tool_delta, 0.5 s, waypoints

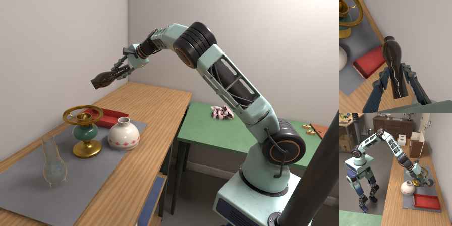R -234 287 965, -68 66 33, -56 -75 35, 41. Base. Camera 604, 4 45 89, 100 -10 0

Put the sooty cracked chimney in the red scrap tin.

R503475563504513582491 B500500500
